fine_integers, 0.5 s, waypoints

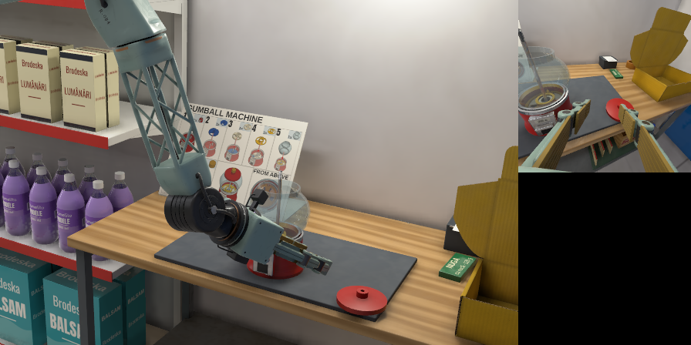R 947 492 125, 37 77 -52, 89 -45 -2, 72. Camera 1446 -760 789, -42 84 -33, 89 46 4
94652,49178,12482,-20052,-12252,-11171,7204

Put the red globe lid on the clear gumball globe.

101956,51869,8195,-21588,-10688,-12231,5035
